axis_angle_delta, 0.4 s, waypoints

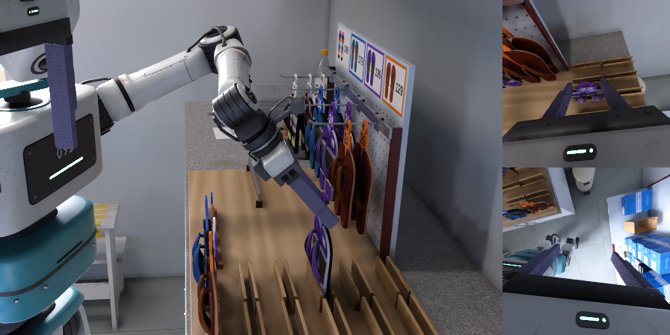R 311 -312 1345, 0 0 -100, 0 -100 0, 128. L 556 183 1096, 59 24 -77, 37 -93 0, 68. Base. Camera 702 -836 1572, -25 90 -36, 96 28 1

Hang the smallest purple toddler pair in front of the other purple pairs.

right position: 0.0 0.0 0.0
left position: 0.0 0.0 0.0; rotation: 0.27 -0.96 0.05 0.5; gripper: 4.5
base: 0.0 0.0 0.0
